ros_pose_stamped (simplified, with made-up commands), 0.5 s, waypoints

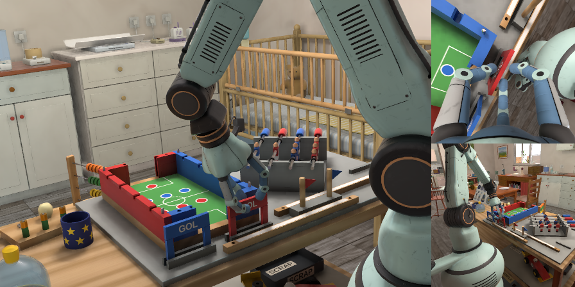R 76 -309 94, -42 -4 -91, -13 99 1, 27, tips 0 -21 147, 19 11 147, -18 11 147. Base. Camera 519 505 489, -41 -87 -29, -89 44 -7
pose: {position: {x: 0.0758, y: -0.3087, z: 0.0936}, orientation: {x: 0.068, y: -0.974, z: 0.008, w: 0.217}}
gripper: {position: 0.0267}
thumb: {thumb_x: 0.0000, thumb_y: -0.0213, thumb_z: 0.1466}
index: {index_x: 0.0187, index_y: 0.0107, index_z: 0.1465}
middle: {middle_x: -0.0184, middle_y: 0.0107, middle_z: 0.1465}
base: {forward: 0.0000, left: 0.0000, turn_left: 0.000}

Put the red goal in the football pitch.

pose: {position: {x: 0.0763, y: -0.3088, z: 0.0820}, orientation: {x: 0.068, y: -0.974, z: 0.009, w: 0.215}}
gripper: {position: 0.0271}
thumb: {thumb_x: 0.0000, thumb_y: -0.0214, thumb_z: 0.1468}
index: {index_x: 0.0189, index_y: 0.0109, index_z: 0.1467}
middle: {middle_x: -0.0186, middle_y: 0.0110, middle_z: 0.1467}
base: {forward: 0.0000, left: 0.0001, turn_left: 0.000}
